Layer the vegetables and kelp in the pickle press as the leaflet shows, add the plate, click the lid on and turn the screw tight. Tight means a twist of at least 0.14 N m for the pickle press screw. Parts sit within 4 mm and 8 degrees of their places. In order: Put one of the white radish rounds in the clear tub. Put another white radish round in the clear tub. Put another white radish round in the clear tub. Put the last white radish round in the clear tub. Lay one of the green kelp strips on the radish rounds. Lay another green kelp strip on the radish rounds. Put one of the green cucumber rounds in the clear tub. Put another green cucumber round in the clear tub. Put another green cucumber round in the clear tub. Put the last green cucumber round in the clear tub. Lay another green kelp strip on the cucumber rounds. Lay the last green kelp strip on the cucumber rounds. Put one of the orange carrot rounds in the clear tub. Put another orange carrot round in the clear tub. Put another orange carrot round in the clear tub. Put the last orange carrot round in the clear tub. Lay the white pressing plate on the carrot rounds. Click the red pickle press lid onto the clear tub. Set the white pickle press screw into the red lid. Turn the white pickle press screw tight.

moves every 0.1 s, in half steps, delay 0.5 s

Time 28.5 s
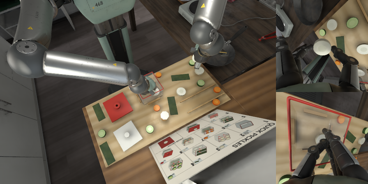C564 R496673338518590540569459560000t500519641i523510656m500532658r477510656e417569312 L560647366515587547473549417047t500534645i523403634m500469647r477403634e555534390

R500498502t500510490m500490499
Rt500509491
R500500500t500510490
R500504496t500508492m500489500
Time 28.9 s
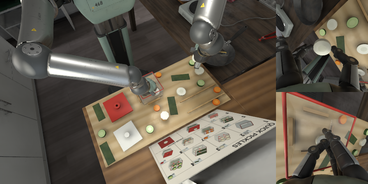C564 R496674338519590539568459561000t500522639i523510656m500532657r477510656e418570312 L560647366515587547473549417047t500534645i523403634m500469647r477403634e555534390

R500508498t500510491
R500512500t500509492m500490500
R500512502t500511491
R498508502t500510492m500490499
Rt500511491
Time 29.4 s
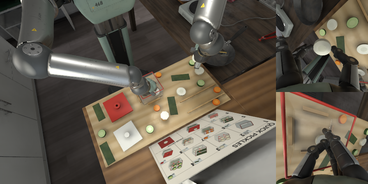C564 R497675337519590539568459561000t500522638i523510656m500532657r477510656e418570312 L560647366515587547473549417047t500534645i523403634m500469647r477403634e555534390

R498500502
Rm500490499
Rt500509493m500489498
Rt500510492m500488498
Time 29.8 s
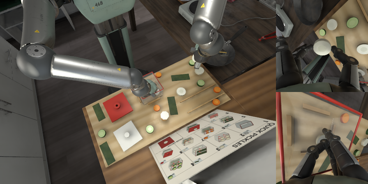C564 R497677337518590539568459561000t500522638i523510656m500532657r477510656e419572312 L560647366515587547473549417047t500534645i523403634m500469647r477403634e555534390

Rm500488498
Rt500507493m500489499
R496498500t500508492m500490500
Rt500507493
Rt500507492
Rt500508492
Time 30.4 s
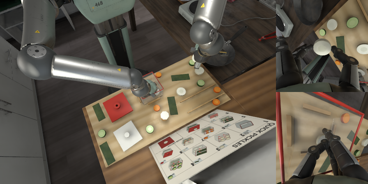C564 R497677337519590539568459561000t500524637i523510656m500532656r477510656e419572312 L560647366515587547473549417047t500534645i523403634m500469647r477403634e555534390

Rt500507494
Rt500507494m500489499
R498500502t500509492m500490499
R498502502t500508493
Rt500509492m500489499
Rt500507494m500490499r500499500
